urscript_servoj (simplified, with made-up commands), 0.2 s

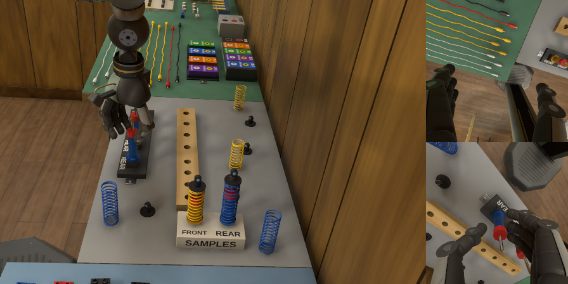R joints 110 45 -120 131 -66 2 42, 395 -193 929, -1 5 -100, -64 77 5, 33, tips 0 -26 145, 23 23 146, 0 25 147, -23 24 146. L joints 140 49 -130 122 -74 26 -114, 445 275 1080, 0 0 -100, 0 -100 0, 126, tips 0 76 145, 23 -74 147, 0 -74 147, -23 -74 147. Torso joints 750. Base. Camera 312 -1001 1451, 27 79 -55, 96 -27 8
right: servoj([1.9233, 0.7908, -2.0997, 2.2821, -1.1548, 0.0286, 0.7330])
right: rq_move(189)
right: set_thumb([0.000, -0.026, 0.145])
right: set_index([0.023, 0.023, 0.146])
right: set_middle([0.000, 0.025, 0.147])
right: set_ring([-0.023, 0.024, 0.146])
left: servoj([2.4422, 0.8550, -2.2718, 2.1376, -1.2907, 0.4536, -1.9902])
left: rq_move(0)
left: set_thumb([0.000, 0.076, 0.145])
left: set_index([0.023, -0.074, 0.147])
left: set_middle([0.000, -0.074, 0.147])
left: set_ring([-0.023, -0.074, 0.147])
set_torso([0.750])
set_base([0.000, 0.000, 0.0000])

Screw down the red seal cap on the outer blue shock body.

right: servoj([1.9378, 0.7694, -2.1230, 2.2483, -1.1474, 0.0655, 0.2370])
right: rq_move(191)
right: set_thumb([0.000, -0.025, 0.145])
right: set_middle([0.000, 0.024, 0.146])
left: servoj([2.4398, 0.8552, -2.2729, 2.1381, -1.2888, 0.4505, -1.9894])
set_torso([0.751])
set_base([0.000, 0.000, 0.0001])
